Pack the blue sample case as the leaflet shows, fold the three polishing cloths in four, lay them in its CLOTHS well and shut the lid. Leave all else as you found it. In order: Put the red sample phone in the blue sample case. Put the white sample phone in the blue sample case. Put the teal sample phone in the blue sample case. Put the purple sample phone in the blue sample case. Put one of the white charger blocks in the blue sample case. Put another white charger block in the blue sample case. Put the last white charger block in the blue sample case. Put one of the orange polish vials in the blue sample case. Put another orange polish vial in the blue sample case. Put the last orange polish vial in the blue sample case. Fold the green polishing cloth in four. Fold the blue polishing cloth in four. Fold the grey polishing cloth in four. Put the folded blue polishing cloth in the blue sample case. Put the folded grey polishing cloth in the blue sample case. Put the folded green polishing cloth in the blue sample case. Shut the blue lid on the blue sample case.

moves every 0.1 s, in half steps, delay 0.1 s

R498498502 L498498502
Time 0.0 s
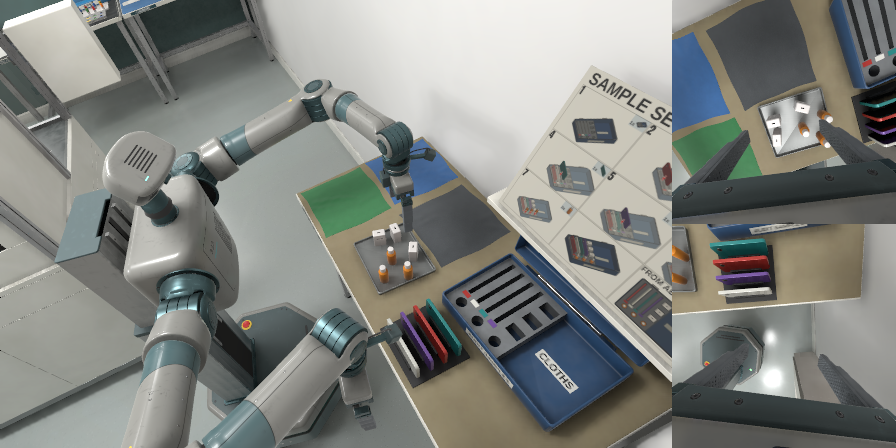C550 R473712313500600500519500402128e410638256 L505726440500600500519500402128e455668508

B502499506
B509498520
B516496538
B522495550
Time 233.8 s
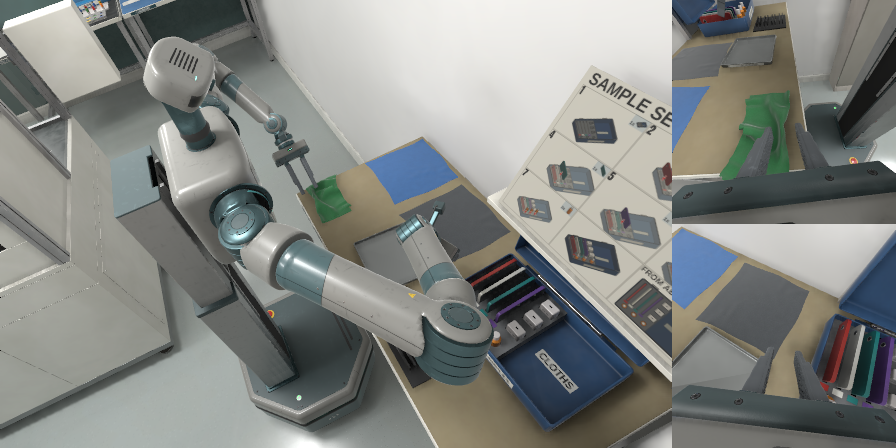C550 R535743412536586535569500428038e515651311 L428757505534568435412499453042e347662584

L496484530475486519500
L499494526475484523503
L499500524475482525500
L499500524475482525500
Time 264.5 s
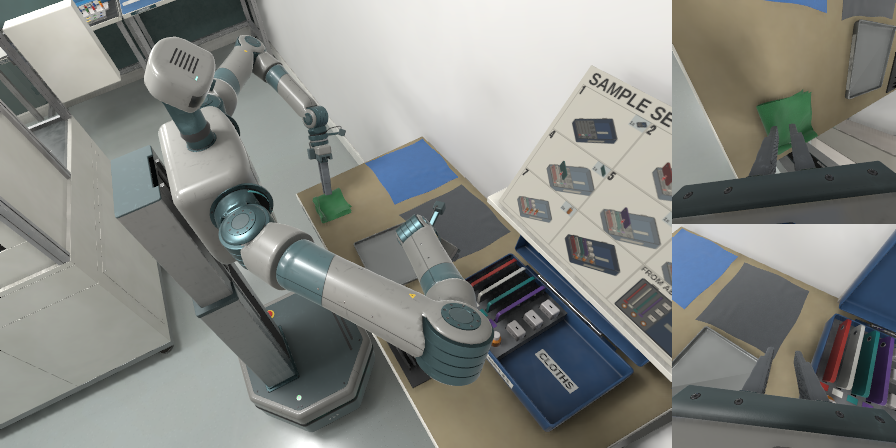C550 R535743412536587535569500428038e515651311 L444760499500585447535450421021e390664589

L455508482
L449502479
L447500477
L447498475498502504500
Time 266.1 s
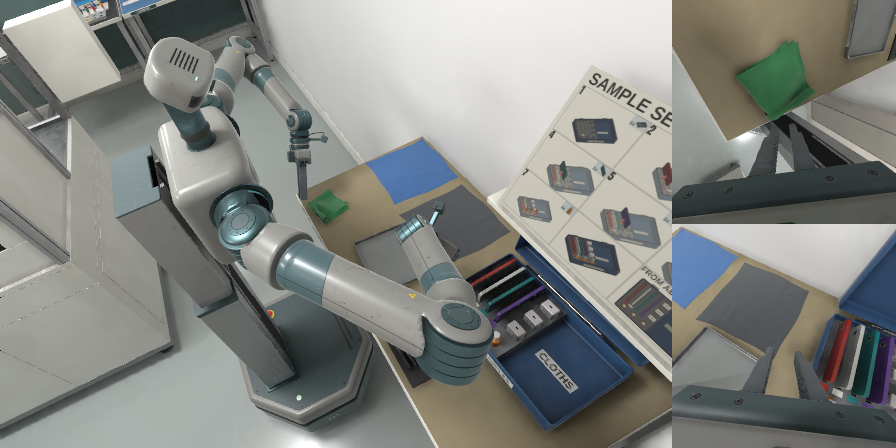C550 R535743412536586535569500428038e515651311 L423754492488581443535450421021e381664589

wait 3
L498500498
hold
hold
L508496506504500500503
L519490517510498501509
L536484532518496499500
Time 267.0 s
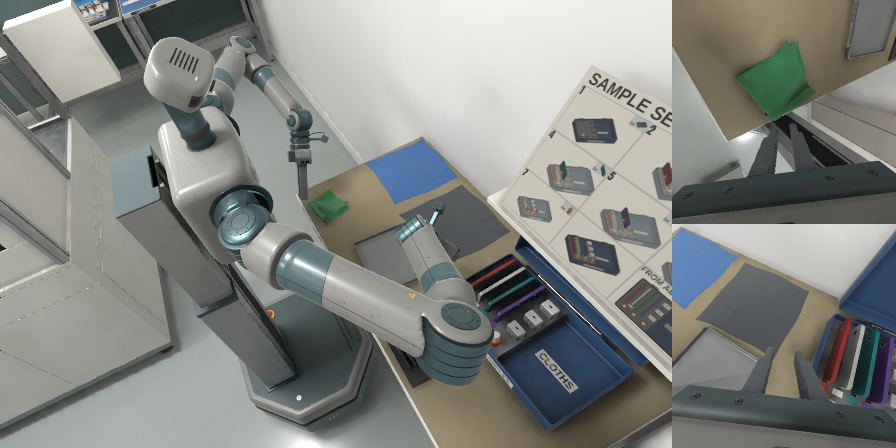C550 R535743412536586535569500428038e515651311 L424754493488582444535451420030e382664589

L550478545524494499508
L563476557532494498500e546464500
L575476566536494494500e554460499
L583480566539492490500
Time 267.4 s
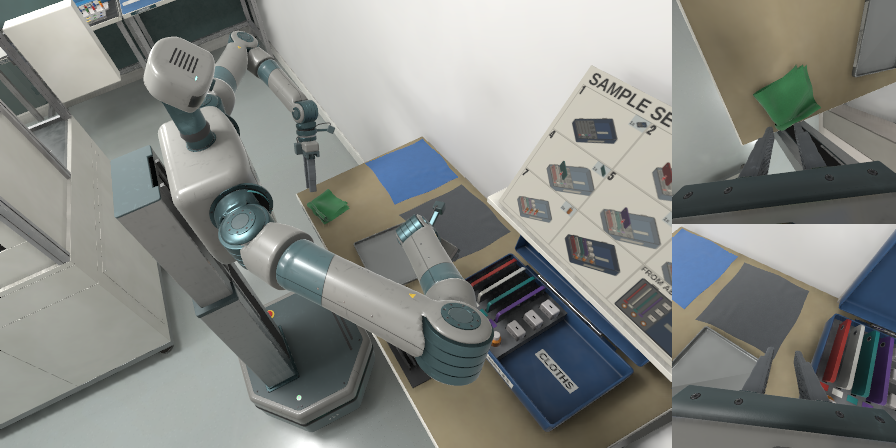C550 R535743412536586535569500428038e515651311 L433751501490589456537463415038e386660589

L585488564537492484500
L587494560537492480500
L585498558535494478500
L577498552533494480500
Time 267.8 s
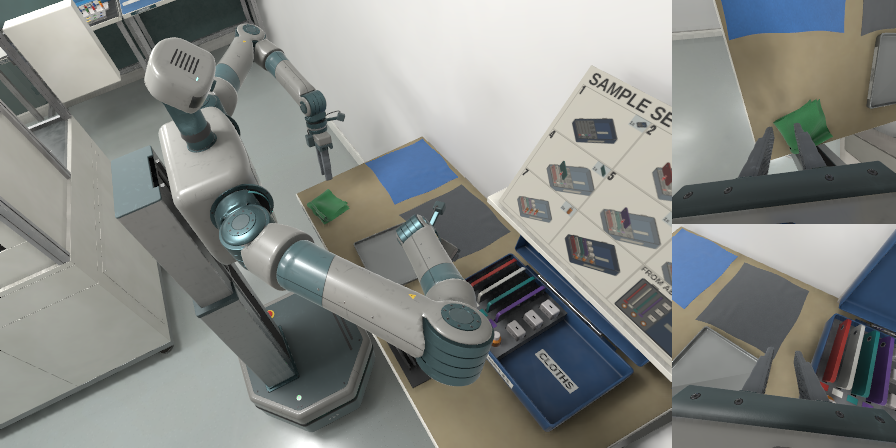C550 R535743412536587535569500428038e515651311 L448749512500597477539479410038e395655589

L570496546529494481500e547490490
L554496535523496485500e538490492
L539496526517496489500
L519498515
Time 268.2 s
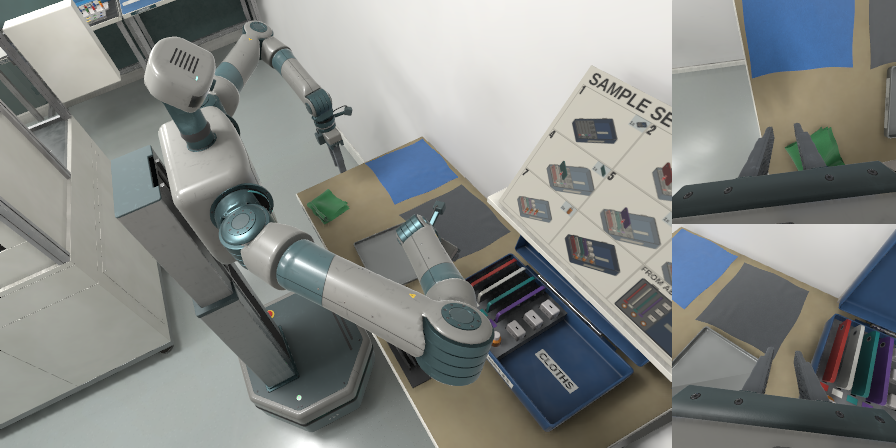C550 R535743412536586535569500428038e515651311 L460749520511599494540490409038e403653587

hold
hold
hold
hold
R494498510500502498500 L502500502502500498500
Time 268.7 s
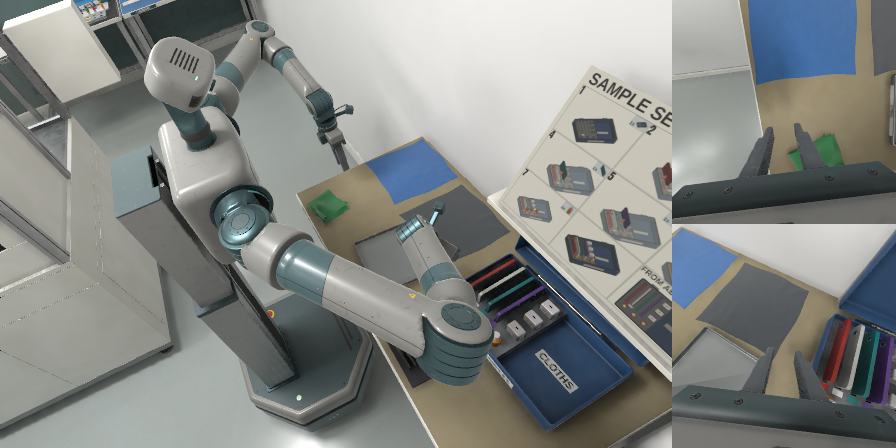C550 R535743412536586535569500428038e515651311 L461749521512599495540491409038e404653587

R489498523500506498500 L506502504504500494500
R480498543502510496500 L514504509506500490500
R473500559502514494500 L519504515509500486500
R464500576504516494500e557528607 L525504519511500483500
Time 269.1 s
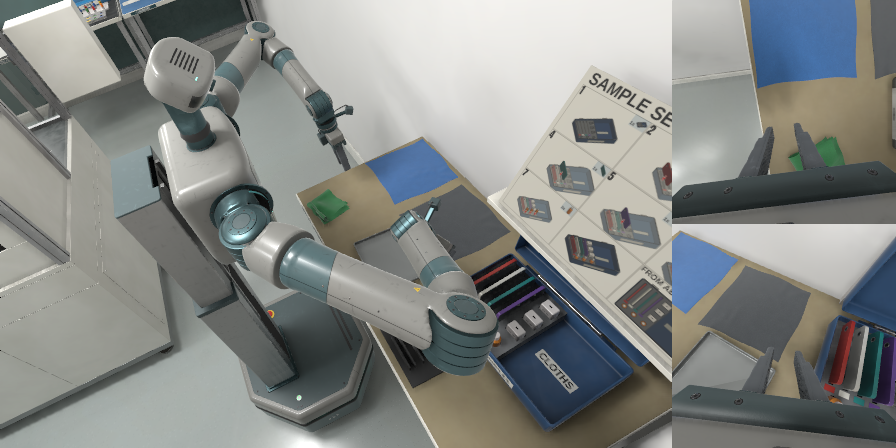C550 R533743416538586534567500425038e518652315 L463749522515599498540492409038e404654587

R457500590504518494500 L527504521513498479500
R457498598504520492500 L531504522515498477500
R455498600504522492500 L531504524515498477500e502518498
R453500600506522492500 L533504524515498475500e502516498
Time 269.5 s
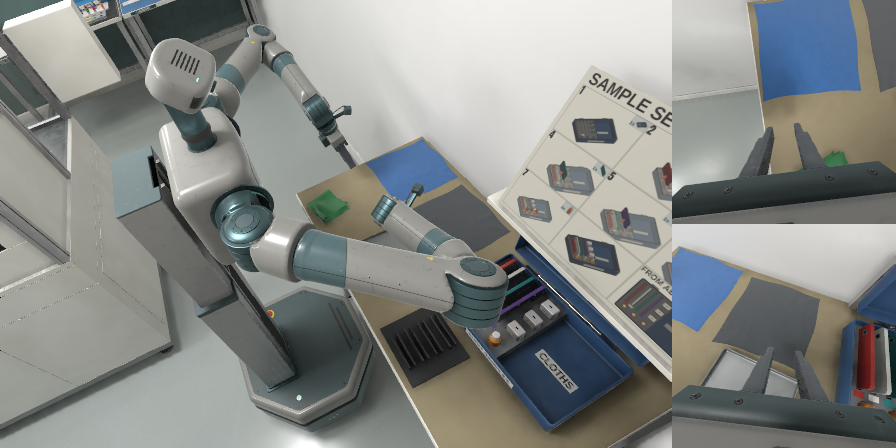C550 R526743432545584531558499418038e527658334 L468750526527596506540494409038e403657587

R453500598506522492500 L531504524515500475500
R453500598506522492500 L531504522515500477500
R453502598504520492500e506548663 L531502522515500477500
R455506598505516490500e494548656 L533502522515498477500
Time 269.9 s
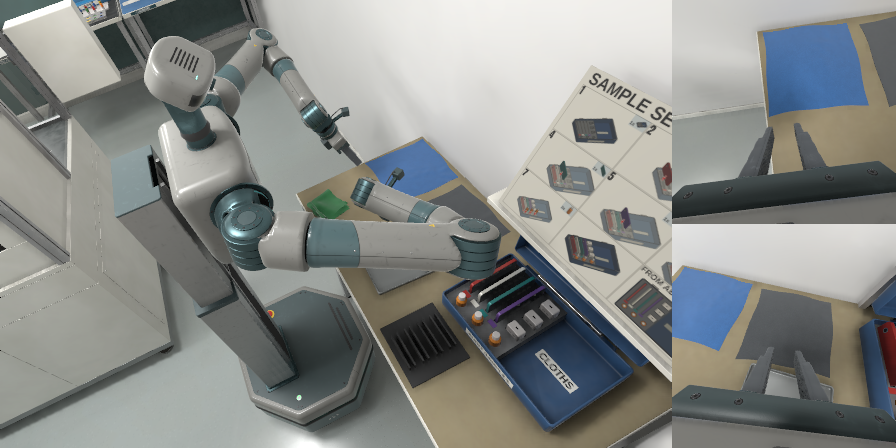C550 R518744449553581527546500411038e533667362 L473751530540591514540497408038e403660587

R457512596507512488500e485548643 L531504522515498475500
R457520596507506486500e475552633 L529508519513498475500
R459526596507502484500e468552625 L527514515513500475500
R457528596507500484500e462550618 L527522515513500475500
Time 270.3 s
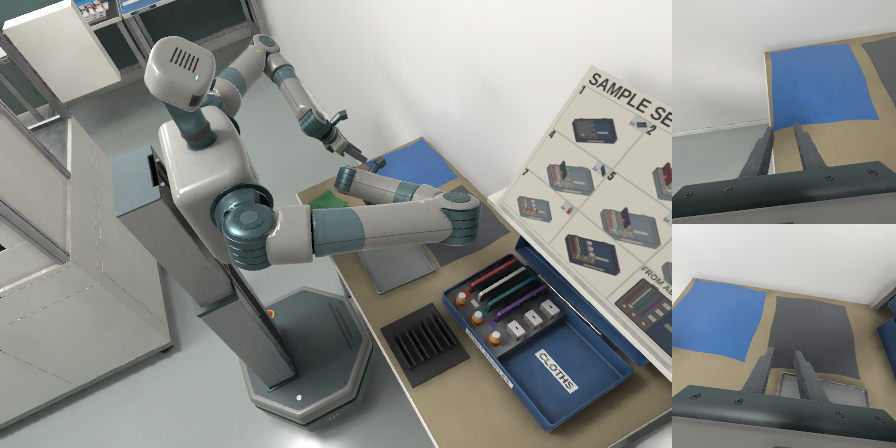C550 R511746466560576526540499408038e531675388 L479753534552583522541499409038e403665586

R459530596509500484500e456548610 L525528511511500475500
R463534592509500484500e453546600 L523534511511500475500
R472538585509498484500e452544586 L522532509511500475500
R487544567507498484500e459542562 L520530509511500477500
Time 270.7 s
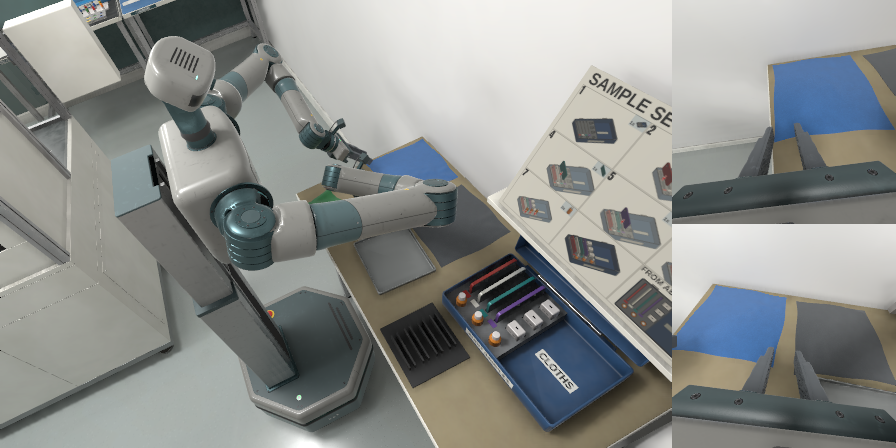C550 R505752483566569529540500408038e523684408 L483758537563572528541500409038e403673585

R502552548507498486500e468538540 L518526507509500478500
R510546531507500488500 L514520505507500484500
R511538517504500492500 L510514501505500488500
R508520508
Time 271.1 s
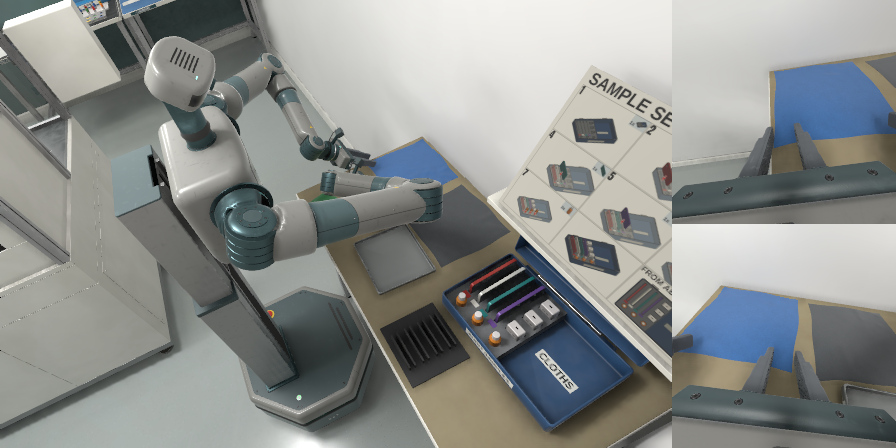C550 R505761491572562531540500408038e517690417 L487763538571563531541500409038e403680583

hold
hold
hold
hold
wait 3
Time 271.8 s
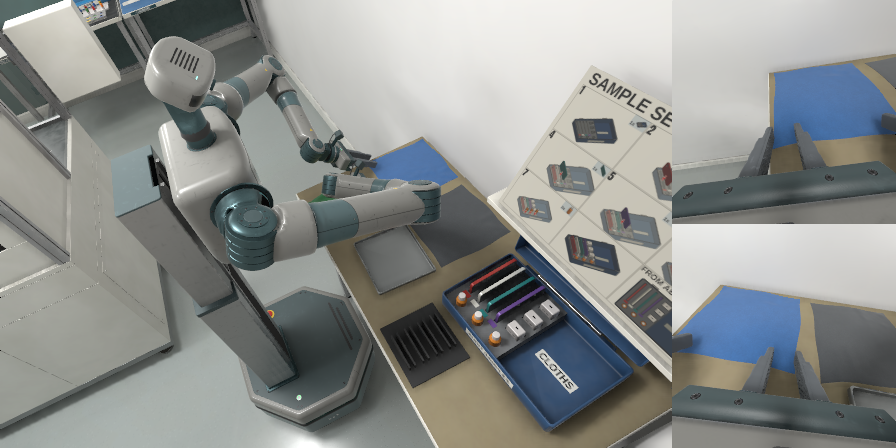C550 R506763492572562532540500408038e516692418 L487763538572562532541499409038e403682583

hold
R500504500 L502500496
R502508502 L504502496
R502512502 L504506494
R502510502 L502506496
R500506500
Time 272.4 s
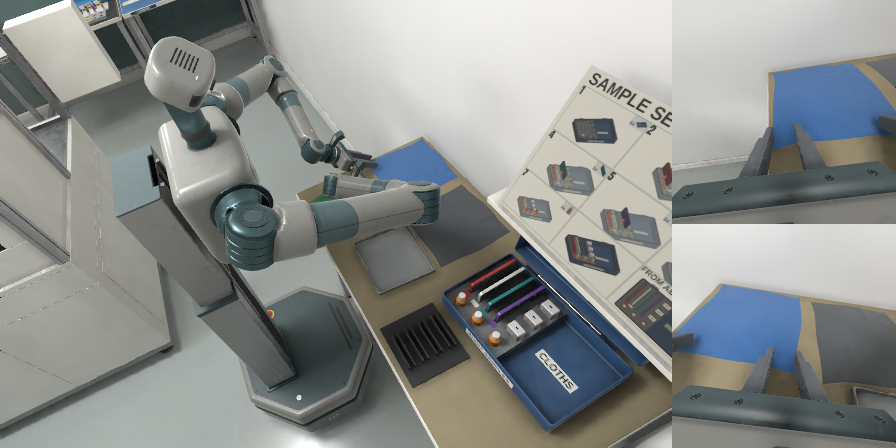C550 R506764493572562531540500408038e516693418 L488764538572562532541499409038e404683583

hold
R498500498
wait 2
L500500498
R498500498 L500502498
